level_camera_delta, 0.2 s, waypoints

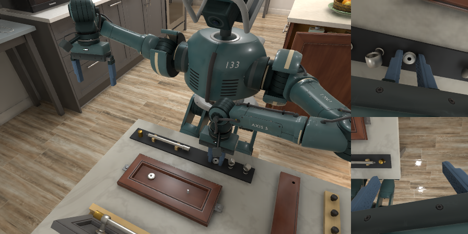R -268 389 650, -3 99 -13, -97 1 24, 110. L 122 608 488, 1 100 0, -89 1 45, 23. Base. Camera 627, -1 65 76, 100 2 0

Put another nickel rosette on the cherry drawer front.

R500500500 L497492497500500500492 B500500500
